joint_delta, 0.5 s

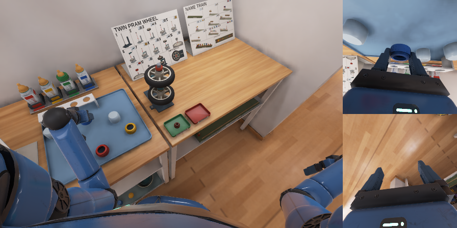R joints 56 27 78 0 -105 -56, 367 -642 711, 0 0 -100, 0 100 0, 94. L joints 38 4 131 8 -100 -10, 445 459 849, 53 24 -82, -41 91 0, 53. Torso joints 532. Base. Head 7 55. Camera 101 9 1447, 57 7 -82, 12 -99 0

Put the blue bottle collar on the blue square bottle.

L441686404417415602491 B500500500
